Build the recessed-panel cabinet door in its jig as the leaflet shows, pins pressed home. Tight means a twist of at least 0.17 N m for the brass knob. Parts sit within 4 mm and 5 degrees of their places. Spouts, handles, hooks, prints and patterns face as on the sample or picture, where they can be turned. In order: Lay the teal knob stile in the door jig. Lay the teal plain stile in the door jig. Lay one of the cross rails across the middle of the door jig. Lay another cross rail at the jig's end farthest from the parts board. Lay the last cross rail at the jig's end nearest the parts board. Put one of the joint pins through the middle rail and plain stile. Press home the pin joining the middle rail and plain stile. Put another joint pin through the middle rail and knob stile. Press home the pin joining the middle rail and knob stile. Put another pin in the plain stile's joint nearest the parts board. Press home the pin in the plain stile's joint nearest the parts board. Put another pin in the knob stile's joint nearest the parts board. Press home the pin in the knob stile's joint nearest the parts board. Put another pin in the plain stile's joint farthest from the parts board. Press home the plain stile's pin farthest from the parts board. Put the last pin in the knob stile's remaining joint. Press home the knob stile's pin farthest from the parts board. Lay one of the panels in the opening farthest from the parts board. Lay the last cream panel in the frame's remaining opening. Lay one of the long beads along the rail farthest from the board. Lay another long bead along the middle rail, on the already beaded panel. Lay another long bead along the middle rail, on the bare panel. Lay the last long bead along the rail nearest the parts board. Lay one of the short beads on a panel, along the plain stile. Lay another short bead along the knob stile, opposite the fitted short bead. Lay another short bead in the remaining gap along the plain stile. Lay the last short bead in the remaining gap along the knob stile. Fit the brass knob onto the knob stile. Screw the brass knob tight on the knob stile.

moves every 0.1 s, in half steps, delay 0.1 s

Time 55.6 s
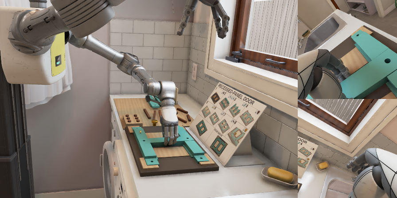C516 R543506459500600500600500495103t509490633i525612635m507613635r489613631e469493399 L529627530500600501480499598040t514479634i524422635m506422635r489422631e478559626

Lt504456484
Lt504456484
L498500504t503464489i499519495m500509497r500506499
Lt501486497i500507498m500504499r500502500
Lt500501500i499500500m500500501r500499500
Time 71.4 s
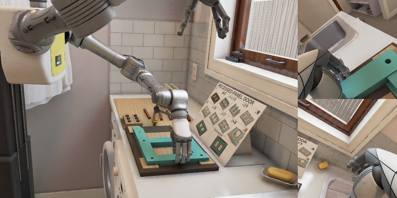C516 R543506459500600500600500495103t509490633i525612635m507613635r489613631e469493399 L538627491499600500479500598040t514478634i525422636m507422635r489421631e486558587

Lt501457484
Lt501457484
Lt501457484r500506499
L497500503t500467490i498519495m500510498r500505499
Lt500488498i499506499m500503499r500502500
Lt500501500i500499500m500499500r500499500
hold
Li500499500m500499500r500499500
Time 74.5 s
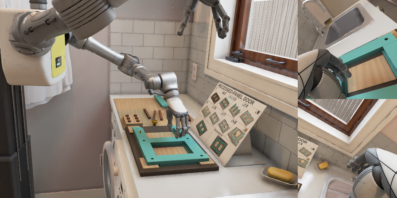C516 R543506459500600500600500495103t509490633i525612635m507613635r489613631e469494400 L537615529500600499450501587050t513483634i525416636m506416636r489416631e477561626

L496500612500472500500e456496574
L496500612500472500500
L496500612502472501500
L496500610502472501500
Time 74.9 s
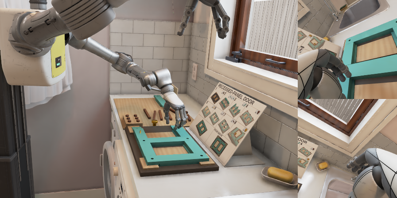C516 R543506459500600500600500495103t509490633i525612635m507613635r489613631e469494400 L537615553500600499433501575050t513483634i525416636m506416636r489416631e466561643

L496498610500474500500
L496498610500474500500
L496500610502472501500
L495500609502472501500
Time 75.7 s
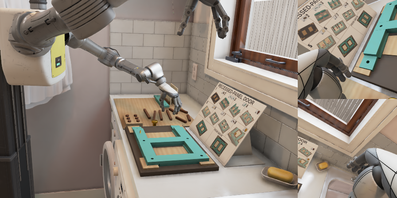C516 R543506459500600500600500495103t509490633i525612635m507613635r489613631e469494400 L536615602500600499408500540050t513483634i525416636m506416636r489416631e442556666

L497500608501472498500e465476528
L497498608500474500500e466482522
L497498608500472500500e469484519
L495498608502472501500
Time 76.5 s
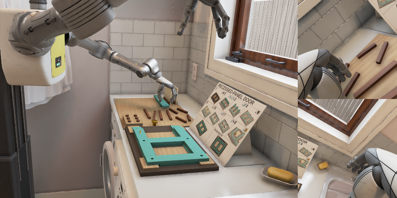C516 R543506460500600500600500495103t509490633i525612635m507613635r489613631e469494400 L536616651500600500400500499050t513483634i525416636m506416636r489416631e427547677

L496502592500476500500
L498508578502480501500
L497518545502488501500
L498522514
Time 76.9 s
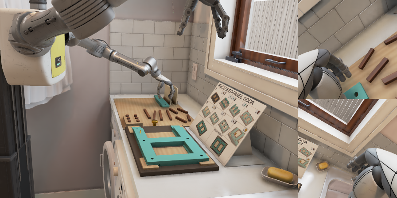C516 R543506460500600500600500495103t509490633i525612635m507613635r489613631e469494400 L535617671500600499402499481050t513483634i525416636m506416636r489415631e424545678

L497514501
hold
hold
hold
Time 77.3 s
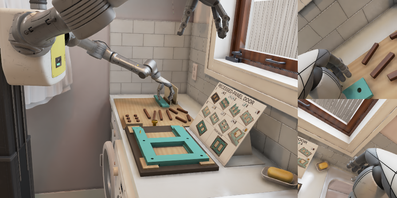C516 R543506460500600500600500495103t509490633i525612635m507613635r489613631e469494400 L535620674499600500402499479050t513483634i525416636m506416636r489416631e424547677

hold
hold
L500498496
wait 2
L496498498
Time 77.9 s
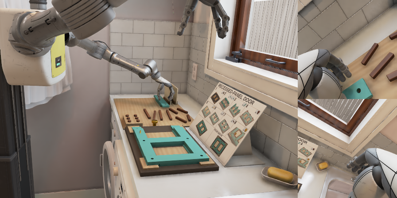C516 R543506460500600500600500495103t509490633i525612635m507613635r489613631e469494400 L536620673499600500402499479050t513483634i525416636m506416636r489416631e425548677

hold
L498500499
L498510499
L498524499501498498500
L498532499
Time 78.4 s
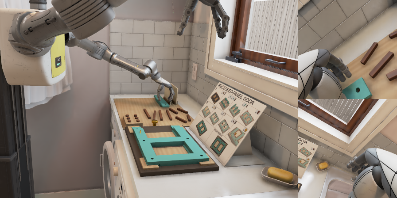C516 R543506460500600500600500495103t509490633i525612635m507613635r489613631e469494400 L536622673500600500402500479050t513483634i525416636m506416636r489415631e425548677

L499534497
L498528499
L496522498
L496510498
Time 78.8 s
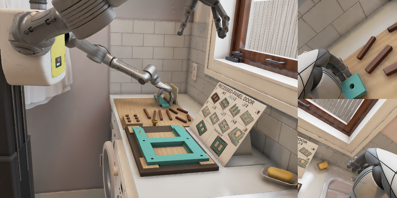C516 R543506460500600500600500495103t509490633i525612635m507613635r489613631e469494400 L536629673500600500402500479050t513483634i525416636m506416636r489415631e425553675

hold
hold
L485498495500506500500
L472498494500510500500
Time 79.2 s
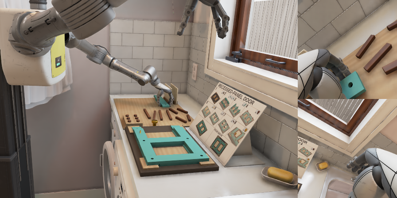C516 R543506460500600500600500495103t509490633i525612635m507613635r489613631e469494400 L535630673500600500402500479050t513483634i525416636m506416636r489415631e425555674

L464498493500512500500e481480513
L463496494500512500500
L467496509500510500500
L472498523500508500500
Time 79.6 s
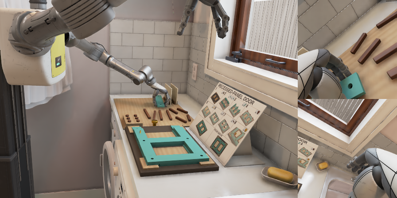C516 R543506460500600500600500495103t509490633i525612635m507613635r489613631e469494400 L528630672500600500401500488050t513483634i525416636m506416636r489415631e420551677

L484498536
L491500549
L496498553
L498496554
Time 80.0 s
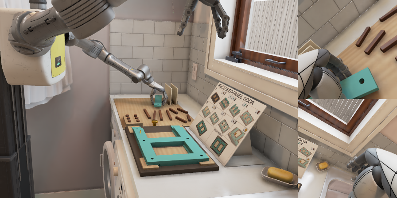C516 R543506460500600500600500495103t509490633i525612635m507613635r489613631e469494400 L525631681500600500400500491050t513483634i525416636m506416636r489415631e418546679

L498496554500500500500
L495496550
L497496540
L497496531
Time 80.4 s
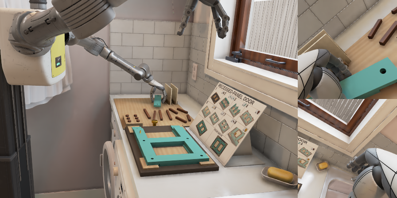C516 R543506460500600500600500495103t509490633i525612635m507613635r489613631e469494400 L525630693500600500400500491050t513483634i525416636m506416636r489415631e420542680

L497496516
hold
hold
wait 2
Lt500499500i500502500m500502500r500502500
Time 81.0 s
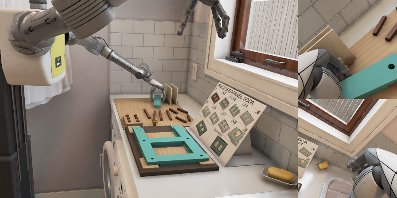C516 R543506460500600500600500495103t509490633i525612635m507613635r489613631e469494400 L525630696500600500400500491050t513483634i525416636m506416636r489415631e421541680

Lt501495500i500506500m500506500r500505500
hold
Lt500501500i500506500m500506500r499500500
Lt500501500i500506500m500500499
L498498499i500506500r500499500
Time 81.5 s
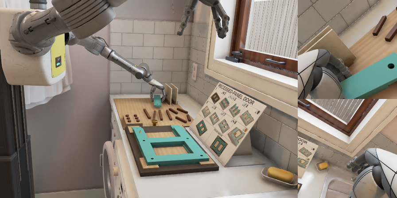C516 R543506460500600500600500495103t509490633i525612635m507613635r489613631e469494400 L525630696500600500400500491044t513482634i525422636m506420636r489418632e421541680

Lt500498500i500501500m500502500
Lt502481497i499509498m500507499r500502500
Lt503465491i498517494m500511497r500505499
Lt505455484i497524491m500514495r500507499
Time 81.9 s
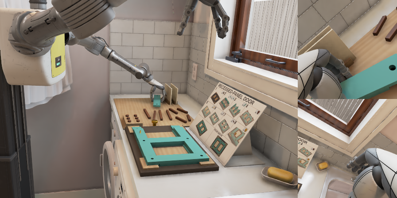C516 R543506460500600500600500495103t509490633i525612635m507613635r489613631e469494400 L525630696500600500400500491043t513482634i525424636m506422636r489417632e421541680

Lt505456485r500506499
Lt505456485i498526492m500515496r500506499
Lt505457485
Lt505456484
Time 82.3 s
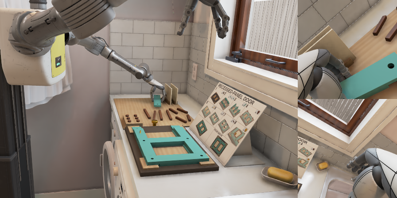C516 R543506460500600500600500495103t509490633i525612635m507613635r489613631e469494400 L525630696500600500400500491040t514480634i525425635m507422635r488420631e421541680

Lt505456484i496525491m499515495
L497494497t505456484
L497478497t505456484
L497458497t505456484
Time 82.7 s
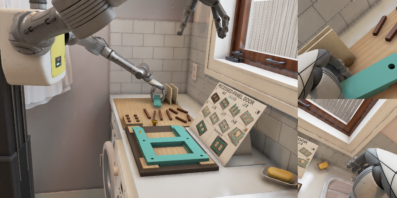C516 R543506460500600500600500495103t509490633i525612635m507613635r489613631e469494400 L525630696500600500400500491040t514480634i525425636m506422636r489420631e421541680

L496440485t505456484
L496430465500502500500t504456484
L496436437500510500500t504456484
L494454412500518500500t504456484e495472506
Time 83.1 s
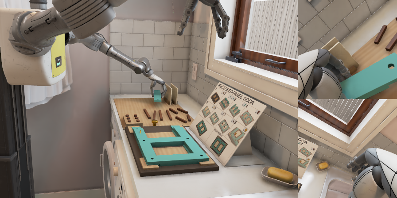C516 R543506460500600500600500495103t509490633i525612635m507613635r489613631e469494400 L525619693500600500400500491040t514480634i524425636m506422636r488420631e418534682

L495476399500526500500t504456484e505482502
L496490393498530499500t504456484e512498499
L494496392497532501500t504456484
L492498391499534502500t504456484
